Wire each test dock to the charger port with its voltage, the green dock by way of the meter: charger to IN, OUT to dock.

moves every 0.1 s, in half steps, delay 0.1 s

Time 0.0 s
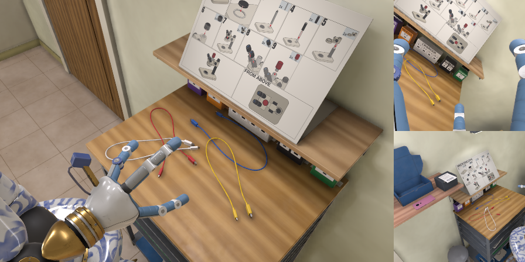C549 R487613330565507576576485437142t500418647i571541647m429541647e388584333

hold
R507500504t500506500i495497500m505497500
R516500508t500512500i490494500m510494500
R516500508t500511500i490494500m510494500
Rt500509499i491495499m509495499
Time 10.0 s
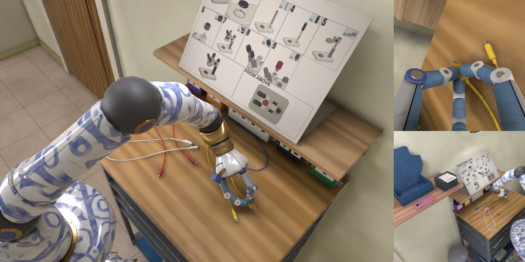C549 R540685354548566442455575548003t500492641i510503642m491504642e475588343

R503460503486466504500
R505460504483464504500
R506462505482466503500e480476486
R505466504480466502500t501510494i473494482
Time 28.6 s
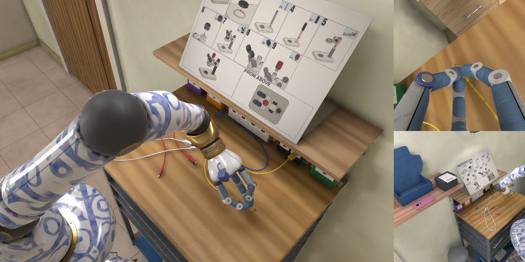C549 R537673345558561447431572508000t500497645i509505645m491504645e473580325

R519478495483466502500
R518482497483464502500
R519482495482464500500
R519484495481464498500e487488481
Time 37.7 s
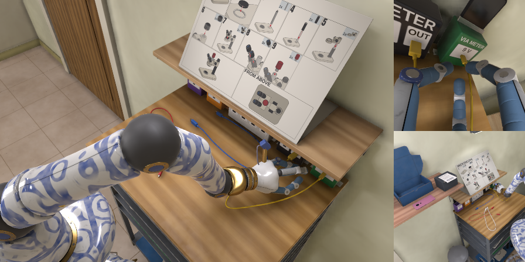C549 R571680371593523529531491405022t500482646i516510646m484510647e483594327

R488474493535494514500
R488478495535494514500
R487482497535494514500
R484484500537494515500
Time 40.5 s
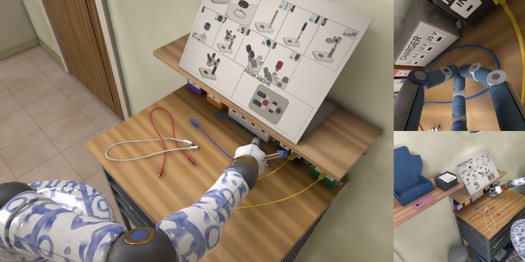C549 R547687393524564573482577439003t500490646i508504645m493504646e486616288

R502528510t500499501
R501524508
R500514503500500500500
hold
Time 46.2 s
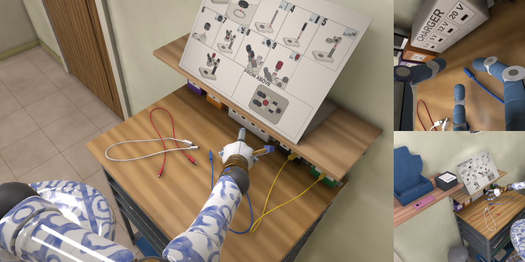C549 R537688402518552584489586450045t500470647i526515647m474516647e487627285

hold
R500500500
hold
R499502502497500500500t500503500i497498500m502499500
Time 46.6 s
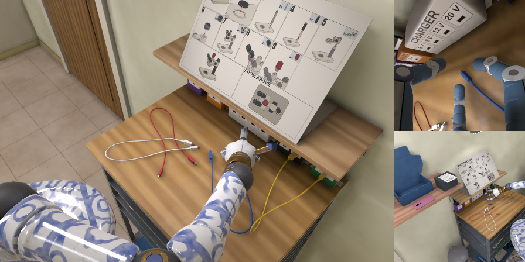C549 R538689403517553583489585448045t500470647i526515647m474516647e488627285

R493506505494496501500t500509500i492495500m507496500
R488510508492492501500t500512500i490494500m510494500
R485516511485486503500t500506500i495497500m509494500
R486518514482484503500t500504500i496497500m504497500
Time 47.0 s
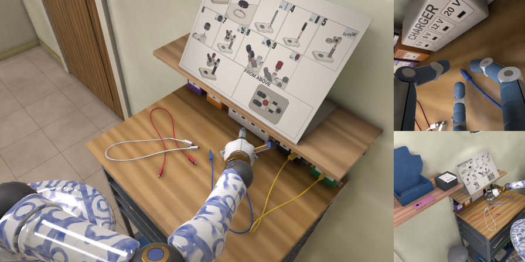C549 R536690404513557581491582444027t500480647i518511647m481511647e489625289

R493520512486488501500t500503499i497498499m502499499
R498520506t500506497i492495496m505497497
R499516502t500501500i499499500m501499500
R499512502m500500501
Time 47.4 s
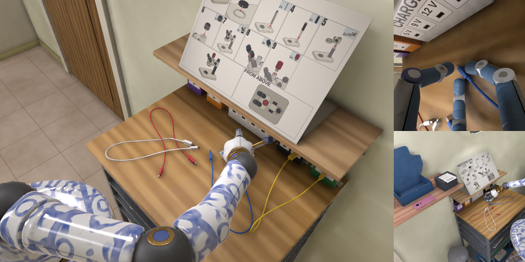C549 R535695405507563577494577437015t500485645i513507645m486508645e490625293

hold
Ri502503502
Rt500503500i499502501m500502502
R500504500t500505500i497500501m503501501
Rt500505500m503500501
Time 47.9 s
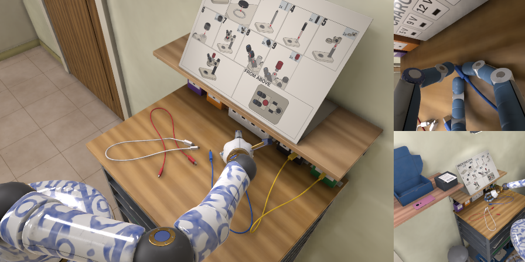C549 R535695405507563577494577437014t500485647i513506646m486506646e490625293

Rt500505500i496500501m504500501
Rt500505500i496500501m504500501
Rt500505500i499502500m501502500
hold
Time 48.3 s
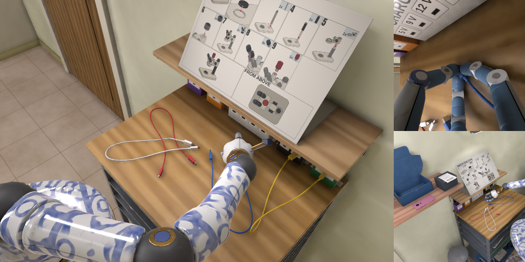C549 R535696405507563577494577437005t500491647i510504647m489504647e490625293

Rt500505497i491497496m509497496
Rt500510493i484493491m516493491
Rt500514491i479490487m521490487
Rm520491488
R500502500
Rm519492488
R498504499
R500504497
hold
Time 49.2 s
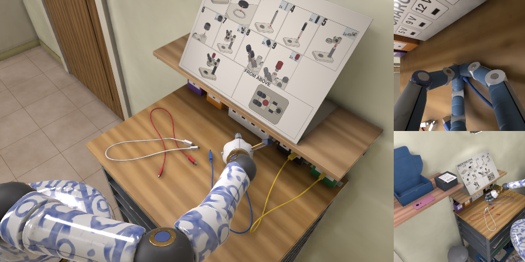C549 R535696405507563577495578437001t500493645i509502646m491502646e490625293

hold
R500506497
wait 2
R498504499
R498498499
R500490497
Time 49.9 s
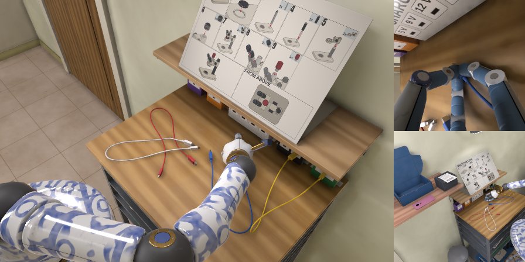C549 R535696405507563577494578437001t500493645i508502646m491502646e490625292

R499478494
R499470494t500512493i480493487m520493487
R500478497
hold
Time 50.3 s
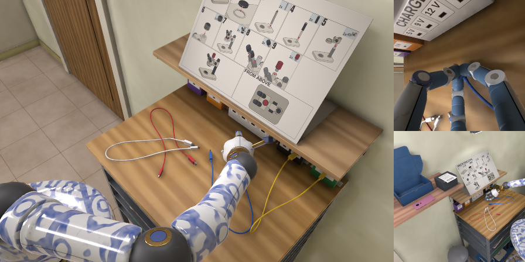C549 R534691404507563577494577437000t500494645i508503646m491503646e489622292

hold
hold
R498494496507504495500
R495490493512508489500
R495484491518514481500
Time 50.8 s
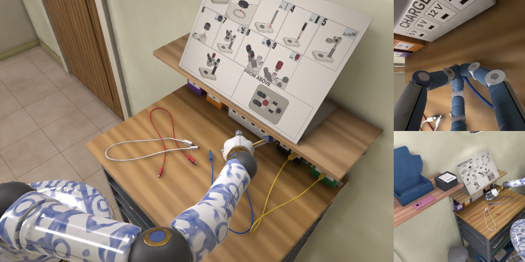C549 R534690404510561579495579439000t500494645i508503646m491503646e488622289

R496482489521518478500
R496480486522518477500
R496480486522518477500
R496482486519520474500e490488487
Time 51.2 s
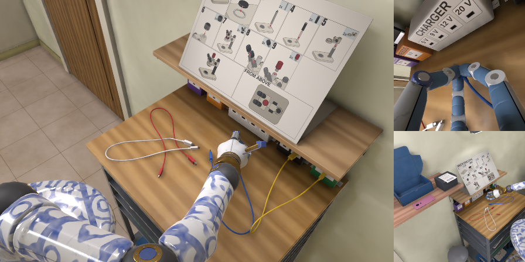C549 R534686402529546584502588452000t500494645i508503646m491503646e485621282

R496480483516520471500t500511494m521494487e493472502
R494478482511520468500e495468509
R494478479504518467500
R494480479497516466500
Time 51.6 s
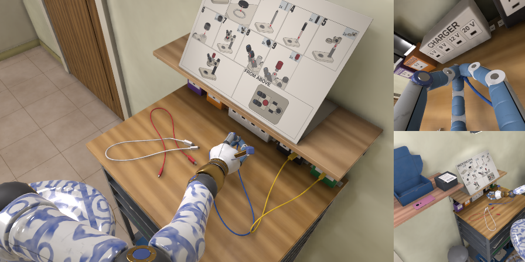C549 R534681398548529583516590460000t500494645i509503646m491503646e483615283

R494482482492512465500
R494484482490510465500
R496486483485510467500
R496486483483508468500
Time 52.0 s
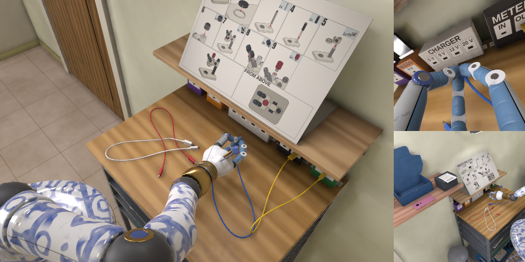C549 R533677394561519577534581453000t500494645i509503646m491503646e483609287

R497488485480508468500t500510494i479493487
R499490486479508469500
R498492490477506471500
R500494490477506471500
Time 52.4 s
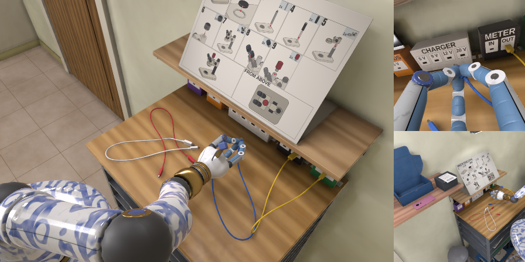C549 R532674390569515571548563440000t500494645i508503646m491503646e483603293

R503496490475508471500
R506498492473510473500
R509498495475510474500
R513502497475512477500
